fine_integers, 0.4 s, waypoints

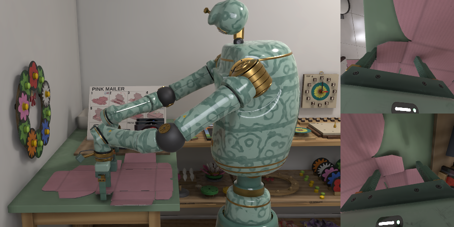R 557 -146 44, 0 -30 -95, 1 -95 30, 97. L 552 140 18, 0 -3 -100, 0 -100 3, 98. Base. Camera 315 1429 600, 0 -97 -22, -100 0 -1
55674,-14631,4400,28339,131,-24,9707,55229,14022,1806,31165,23,-73,9780,0,0,0

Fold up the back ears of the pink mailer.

55605,-13971,2191,31651,169,-21,9707,55261,13194,2201,31163,27,-81,9776,15,-58,0
